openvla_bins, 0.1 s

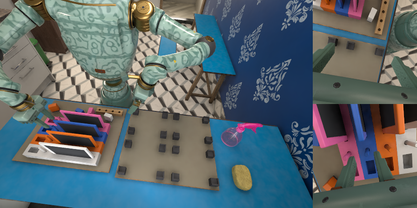R -491 80 650, 14 62 77, -8 79 -61, 35. L -100 -16 629, -47 51 72, 9 -78 62, 110. Base. Camera 724, 7 -61 -79

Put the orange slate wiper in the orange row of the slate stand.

120 116 135 128 123 121 81 128 128 128 128 128 128 255 128 128 128
